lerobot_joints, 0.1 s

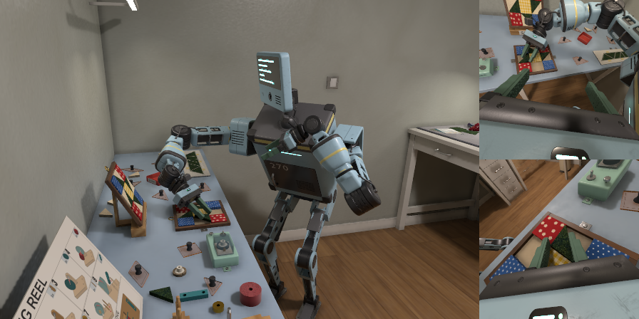R joints -47 137 68 82 -24 51 -83, 604 -131 32, -1 83 -56, 100 1 -1, 36. L joints 108 28 -34 136 -97 85 29, 391 18 249, 27 -80 -54, -94 -34 3, 110. Torso joints 256. Base. Camera 1535 602 637, -81 -50 -31, -53 85 0
{"right_j1.pos": -47.2, "right_j2.pos": 137.2, "right_j3.pos": 68.3, "right_j4.pos": 81.9, "right_j5.pos": -23.5, "right_j6.pos": 51.2, "right_j7.pos": -83.2, "right_grip.pos": 33, "left_j1.pos": 107.6, "left_j2.pos": 27.8, "left_j3.pos": -33.7, "left_j4.pos": 136.3, "left_j5.pos": -96.6, "left_j6.pos": 84.6, "left_j7.pos": 29.3, "left_grip.pos": 100, "t1.pos": 255.8, "forward.pos": 0.0, "left.pos": 0.0, "turn_left.pos": 0.0}

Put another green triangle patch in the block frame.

{"right_j1.pos": -47.1, "right_j2.pos": 137.0, "right_j3.pos": 68.2, "right_j4.pos": 82.3, "right_j5.pos": -23.6, "right_j6.pos": 51.1, "right_j7.pos": -83.1, "right_grip.pos": 28, "left_j1.pos": 107.6, "left_j2.pos": 27.8, "left_j3.pos": -33.7, "left_j4.pos": 136.3, "left_j5.pos": -96.6, "left_j6.pos": 84.6, "left_j7.pos": 29.4, "left_grip.pos": 100, "t1.pos": 255.8, "forward.pos": 0.1, "left.pos": 0.1, "turn_left.pos": 0.0}
